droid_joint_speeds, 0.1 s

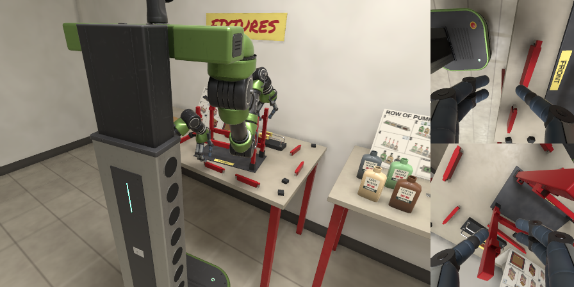R joints -7 32 113 -32 -110 -138, 612 -200 1022, 14 9 -99, -61 79 -2, 40, tips 0 -29 145, 12 28 147, -12 28 147. L joints -38 -12 136 -14 -84 -150, 360 14 849, 0 -15 -99, 99 -13 1, 40, tips 0 29 146, 12 -28 146, -12 -28 146. Torso joints 542. Base. Camera -633 -518 1477, 81 39 -44, 44 -90 1

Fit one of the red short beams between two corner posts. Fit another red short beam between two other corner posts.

[0.39, 0.00, -0.47, -0.13, 0.10, 0.53, 0.68, 0.000, 0.000, 0.000, 0.000, 0.000, 0.000, 0.000, 0.000, 0.000, 0.03, 0.17, -0.19, 0.02, 0.02, -0.02, 0.69, 0.000, 0.000, 0.000, 0.000, 0.000, 0.000, 0.000, 0.000, 0.000, 0.000, 0.000, 0.000, 0.00]
